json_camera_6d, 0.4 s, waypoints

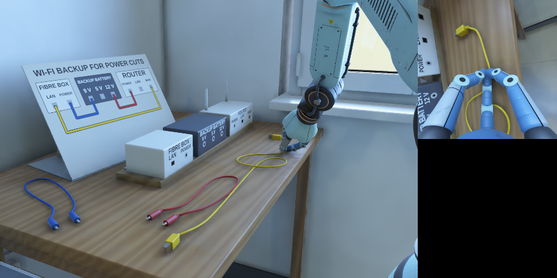R 225 23 1107, -19 55 81, 23 83 -51, 0, tips 0 -7 148, 6 1 148, -5 2 149. Base. Camera 1144, 0 -96 -29
{"arm": {"position": [0.225, 0.023, 1.107], "rotation": [0.955, -0.090, 0.283, 0.228, 0.832, -0.506], "gripper": 0.000, "thumb": [0.000, -0.007, 0.148], "index": [0.006, 0.001, 0.148], "middle": [-0.005, 0.002, 0.149]}, "base": [0.000, 0.000, 0.000]}

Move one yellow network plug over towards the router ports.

{"arm": {"position": [0.227, 0.035, 1.078], "rotation": [0.955, -0.088, 0.284, 0.229, 0.827, -0.513], "gripper": 0.006, "thumb": [0.000, 0.008, 0.140], "index": [-0.012, -0.006, 0.138], "middle": [0.013, -0.007, 0.137]}, "base": [0.000, 0.000, 0.000]}
